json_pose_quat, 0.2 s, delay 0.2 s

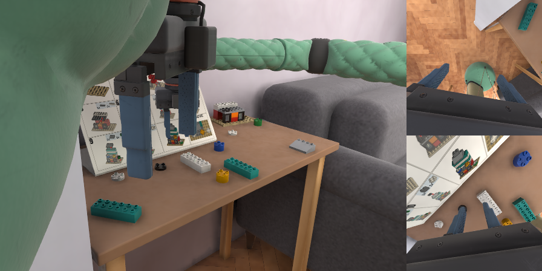R 765 71 829, 0 -1 -100, -60 -80 1, 40. L 407 434 996, 0 0 -100, 41 -91 0, 110. Base. Camera 177 645 1113, 62 -71 -34, -75 -66 3
{"right": {"position": [0.765, 0.071, 0.829], "rotation": [0.003, 0.949, -0.314, 0.000], "gripper": 0.040}, "left": {"position": [0.407, 0.434, 0.996], "rotation": [0.002, 0.978, 0.208, -0.002], "gripper": 0.110}, "base": [0.000, 0.000, 0.000]}

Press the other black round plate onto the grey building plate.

{"right": {"position": [0.769, 0.130, 0.807], "rotation": [0.002, 0.946, -0.323, 0.002]}, "left": {"position": [0.406, 0.435, 0.995]}, "base": [0.000, 0.000, -0.001]}
